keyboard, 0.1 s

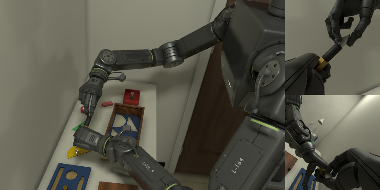R -110 525 619, -11 86 -50, -17 -51 -84, 9, tips 12 29 104, 20 50 105, 5 52 105, -8 34 51, -18 33 46. L -141 603 584, -47 69 55, 83 56 0, 18, tips -12 -5 100, 17 -36 54, 5 -35 54, -9 -33 46, -18 -32 48. Base. Camera 1516, 7 57 82, 99 -12 0

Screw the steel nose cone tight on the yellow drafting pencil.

R> k3 e6 l11 x9 middle 0 -2 0
